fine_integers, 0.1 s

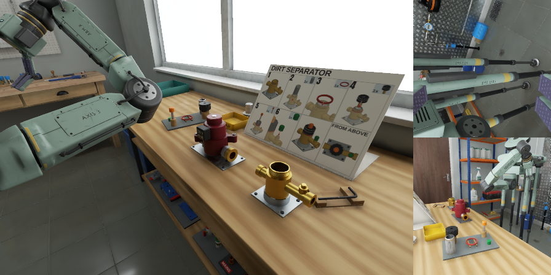R 344 266 348, -79 -2 -61, 60 22 -77, 120. Base. Camera 308 -471 390, 65 61 -45, 65 -75 -7
34380,26606,34784,-14560,-18322,7305,11997,0,0,0

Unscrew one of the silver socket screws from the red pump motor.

35759,23478,36884,-10332,-18110,8206,12000,-1,0,0
